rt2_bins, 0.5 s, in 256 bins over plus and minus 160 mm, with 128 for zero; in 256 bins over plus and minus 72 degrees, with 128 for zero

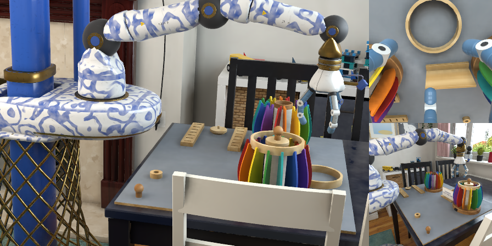R 705 -50 175, 0 2 -100, -59 -81 -1, 86, tips 0 -52 147, 44 25 147, -44 25 147. Base. Camera 632 -1667 640, -18 94 -29, 98 20 4

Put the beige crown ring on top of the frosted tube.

0 130 124 49 127 128 129 0 128 111 128 145 137 128 111 138 128 128 128 128
